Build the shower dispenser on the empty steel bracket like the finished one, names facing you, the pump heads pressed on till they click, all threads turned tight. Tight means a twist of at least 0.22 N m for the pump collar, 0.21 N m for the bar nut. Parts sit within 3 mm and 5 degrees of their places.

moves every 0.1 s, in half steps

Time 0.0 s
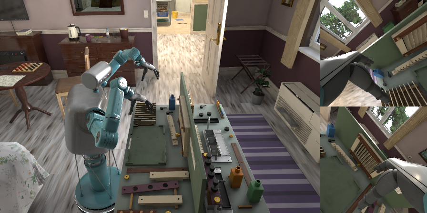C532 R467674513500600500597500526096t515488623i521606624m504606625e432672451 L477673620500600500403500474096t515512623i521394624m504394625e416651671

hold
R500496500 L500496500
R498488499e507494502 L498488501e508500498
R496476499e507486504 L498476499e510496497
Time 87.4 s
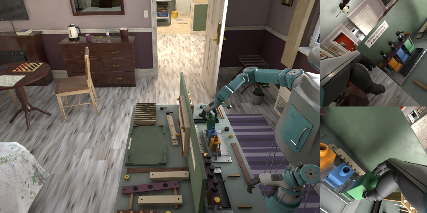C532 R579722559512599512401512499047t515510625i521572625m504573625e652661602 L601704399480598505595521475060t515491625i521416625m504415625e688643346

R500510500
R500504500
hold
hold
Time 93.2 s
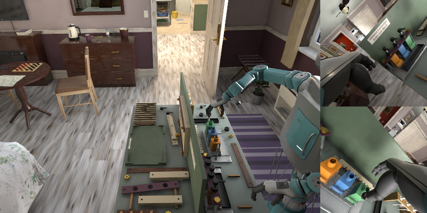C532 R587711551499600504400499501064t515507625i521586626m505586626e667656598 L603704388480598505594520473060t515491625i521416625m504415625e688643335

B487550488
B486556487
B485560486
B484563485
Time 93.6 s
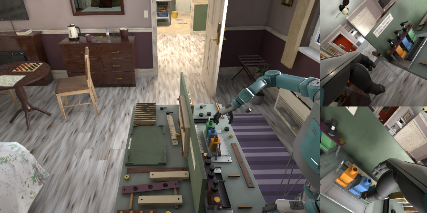C532 R596710530499600504400499506064t515507625i521586626m505586626e677656575 L605704367480598506593520469060t515491625i521416625m504415625e689643312

B484565484
B483566484
B483565484
B484563485
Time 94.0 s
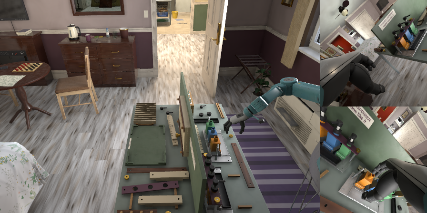C532 R605710509499600504400499510064t515507625i521586626m505586626e689656548 L607704346481598507591521465060t515491625i521416625m504415625e688643283

B485560485
B486555486
B487549488
B489542490
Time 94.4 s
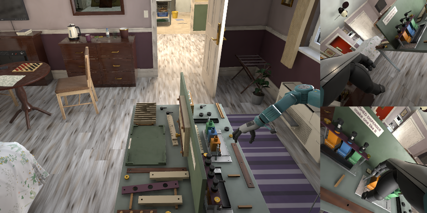C532 R613710488499600505401499514064t515507625i521586626m505586626e698656523 L608704325481598508590521461060t515491625i521416625m504415625e686643260

B491535492
B493526494
B496517496
B498508498
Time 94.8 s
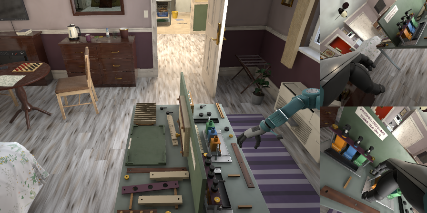C532 R616710477499600505401499516064t515507625i521586626m505586626e702656511 L608704315481598508589521460060t515491625i521416625m504415625e684643248

B500503498
B503504495
B505509491
B508515486
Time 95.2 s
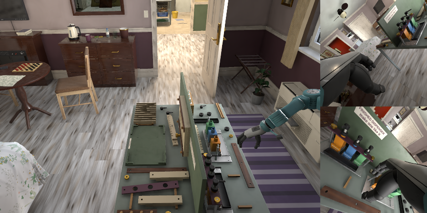C532 R616710477500600504402499518064t515507625i521586626m505586626e703656510 L605704315481598508588521458060t515491625i521416625m504415625e681643246

B510519482
B513523477
B515527473
B518531469
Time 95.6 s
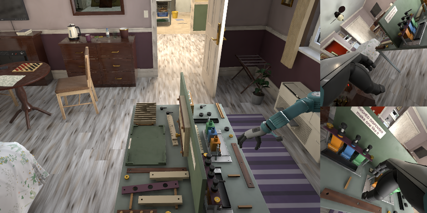C532 R616710476500600504403499525064t515507625i521586626m505586626e705656502 L592704315482598510585521451060t515491625i521416625m504415625e665643241

B520535465
B522538462
B524542458
B526545455
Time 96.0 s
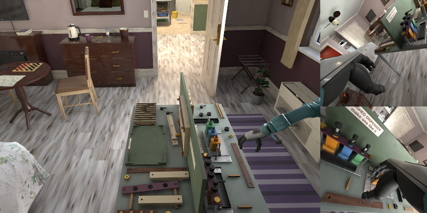C532 R616710473500600504407499537064t515507625i521586626m505586626e707656489 L572704316483598512578521441060t515491625i521416625m504415625e637643234

B528548452
B530550449
B532552446
B534555444
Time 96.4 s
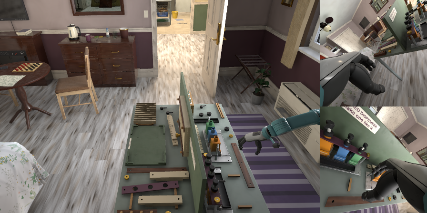C532 R614710469501600504413499549064t515507625i521586626m505586626e707656471 L550704320485598514569521431060t515491625i521416625m504415625e598643230

B535557442
B536559440
B537560439
B537561438
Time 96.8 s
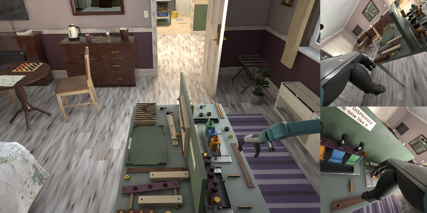C532 R612710465502600504425499566064t515507625i521586626m505586626e703656450 L518704332488598517554520418060t515491625i521416625m504415625e552643233

B538562437
B539562436
B539562436
B538563436
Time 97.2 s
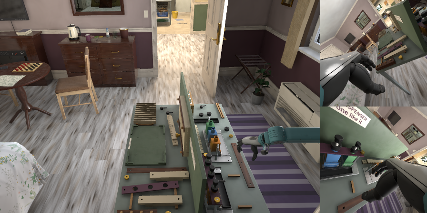C532 R608710461503600504440499580064t515507625i521586626m505586626e695656429 L490704349492598519537520409060t515491625i521416625m504415625e505643246

B538562436
B538561437
B537561438
B536560439
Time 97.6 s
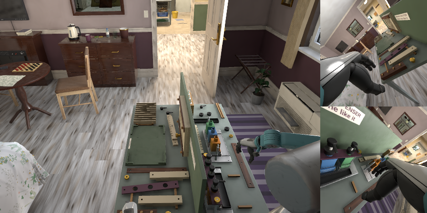C532 R605710459503600503456499590064t515507625i521586626m505586626e684656410 L467704372496598520519520404060t515491625i521416625m504415625e461643267

B535558441
B534555443
B533553445
B531551448
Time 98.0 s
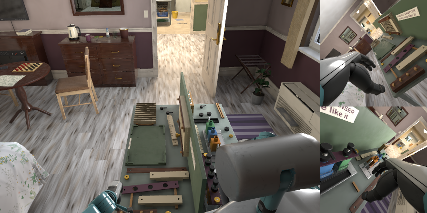C532 R601710457504600502472499596064t515507625i521586626m505586626e670656395 L451704395499598520502520402060t515491625i521416625m504415625e426643293

B529549451
B527546454
B525543456
B523540460
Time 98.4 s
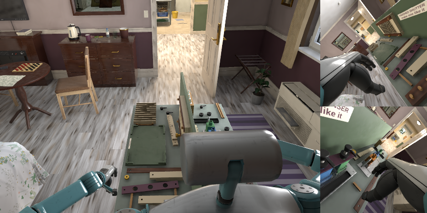C532 R598710456504600502486499599064t515507625i521586626m505586626e657656384 L440704416502598520488520403060t515491625i521416625m504415625e401643319

B521536464
B519532468
B516529471
B514525475
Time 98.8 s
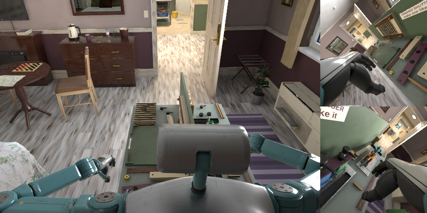C532 R595710456504600501496499600064t515507625i521586626m505586626e647656378 L435704431504598520479520404060t515491625i521416625m504415625e386643340

B511520480
B509516484
B506511488
B504507493
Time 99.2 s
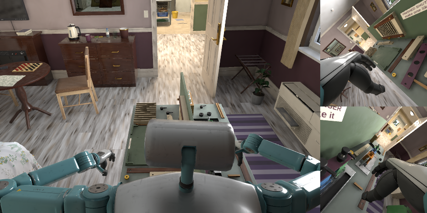C532 R594710455504600501500499600064t515507625i521586626m505586626e642656376 L433704438505598520474520406060t515491625i521416625m504415625e379643351

hold
hold
hold
hold
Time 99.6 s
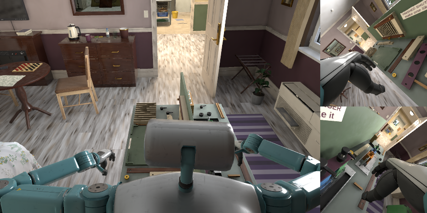C532 R595710455504600501500499600064t515507625i521586626m505586626e641656376 L433704438505598520474521406060t515491625i521416625m504415625e378643351

hold
Rt500502500i500498500m500497500 L519520506498494500500
Rt500508500i500492500m500491500 L542544514494488501500
Rt500501500i500500499m500499500 L567568521490484501500
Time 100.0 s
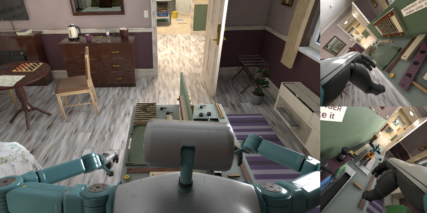C532 R594710455504600501500499600056t516511625i521582626m505581626e641656376 L438710440504598517480518404061t515491625i521416625m504415625e379647357

Rt500505500i500497500m500499500 L579584526488478501500
Rt500501500i500498500m500497500 L587592527488476501500
Rt500504500i500495500 L589592527488476501500
Rt500504500i500495500m500495500 L589592527488476501500
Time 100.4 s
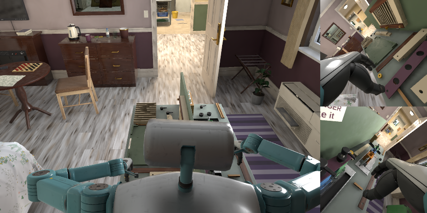C532 R594710455504600501500499600051t516513625i521579625m505579626e641656376 L457729445501600508497508400061t515491625i521416625m504415625e390664379

Rt500504500i500495500m500496500 L587590527488476501500e593576581
Rt500504500 L579582524490480501500e589562565
L566570519492484501500
Rt500508499i500495499m500497499 L541552512494488499500
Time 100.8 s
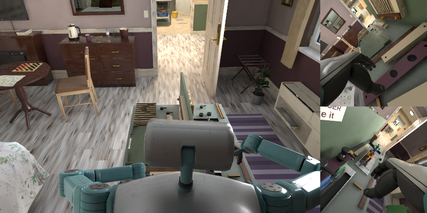C532 R594711455504600501500499600043t516518625i521575625m505575626e641656376 L472746449500600500511500401061t515491625i521416625m504415625e409678393

Rt499501500i501500500m499500500 L519534506
Ri500501500 L506520501
Rm500501500 L502510500
L500504500
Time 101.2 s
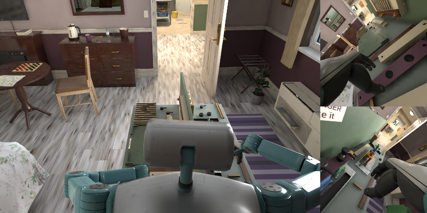C532 R594710455504600501500499600041t515519625i521575625m504575625e641656376 L473750450500600500512500401061t515491625i521416625m504415625e412681394

hold
hold
hold
L502518504
L505536506
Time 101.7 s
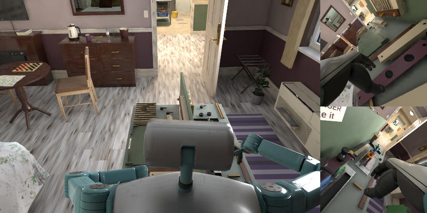C532 R594710455504600501500499600042t515518625i521575625m504575625e641656376 L473751450500600500512500401061t515491625i521416625m504415625e413682394

L506544503
L502538500
L500528500500500500500
L500518500
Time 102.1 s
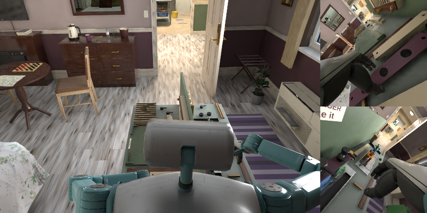C532 R594710455504600501500499600042t515518625i521575625m504575625e641656376 L474759451500600500512500401061t515491625i521416625m504415625e416686393

L500510500
L500506500
L500504500
hold
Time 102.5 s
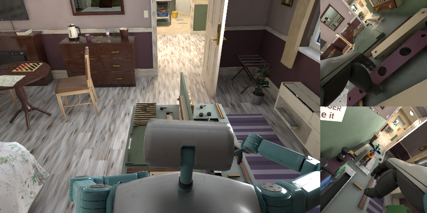C532 R594710455504600501500499600042t515518625i521575625m504575625e641656376 L474761451500600500512500401061t515491625i521416625m504415625e417687393

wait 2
Lt500496499i500505500m500505500
hold
Lt500496500i500505500
Lt500495500i500505500m500505500
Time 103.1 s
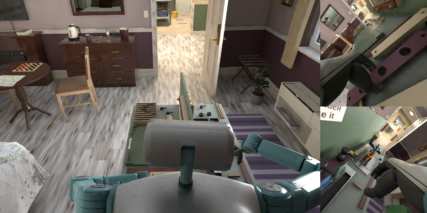C532 R594710455504600501500499600042t515518625i521575625m504575625e641656376 L474761451500600500512500401052t515487624i521421625m504420625e417687393

Li500505500m500505500
Lt500496500i500505500m500505500
Lt500501500i500502500m500505500
Lt500499500m501500500
Lt500494500i500503500
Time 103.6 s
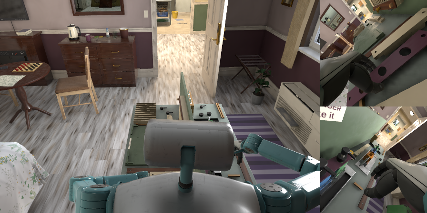C532 R594710455504600501500499600042t515518625i521575625m504575625e641656376 L474761451500600500512500401046t515486624i521425626m504425625e417687393

Lt501489499i499506499m500501500
R500488500 L500488500e497488506
R500464500 L500468500t501490498i500508498m500504499
R500434500 L500444502i500508499m500504499
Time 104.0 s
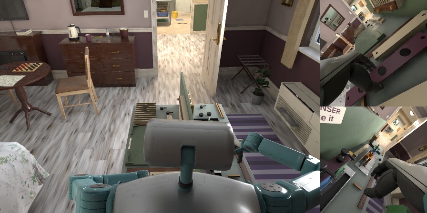C532 R594707455504600501500499600042t515518625i521575625m504575625e641654375 L474758451500600500512500401044t515484624i521425625m504424625e416685394

R500408500 L500426500m500504499
R500392500 L500420500
R500388500 L500436500
R500398500 L502456500e491478511
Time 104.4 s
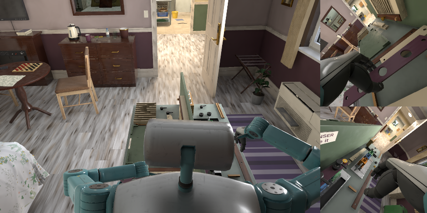C532 R594686455504600501500499600042t515518625i521575625m504575625e642649377 L474743451500600500512500401044t515484624i521426626m504425625e412679395

R500418500 L500472500
R500442500 L500482500
R500462500 L500488502
R500478500
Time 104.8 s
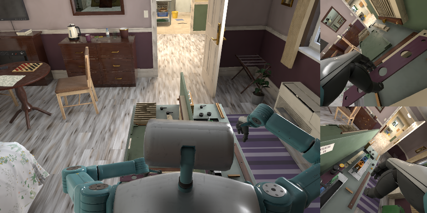C532 R594672455504600501500499600042t515518625i521575625m504575625e641645379 L474739451500600500512500401044t515484624i521426626m504425625e411677396

R500490500 L500498500
R500496502
R500498500
hold
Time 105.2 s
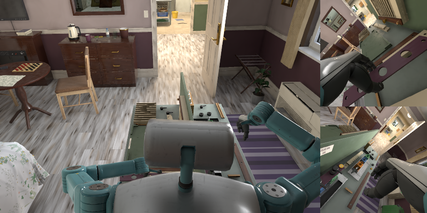C532 R594670455504600501500499600042t515518625i521575625m504575625e641645380 L474738451500600500512500401044t515484624i521426626m504425625e411677396

R500500500
hold
B500503502
B501512507
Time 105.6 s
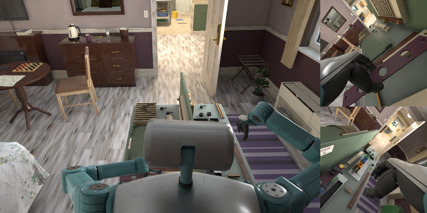C532 R593671456504600501500499600042t515518625i521575625m504575625e640645380 L473738451500600500513500401044t515484624i521426626m504425625e410677396

B502524515
B502537523
B503547530
B503555534
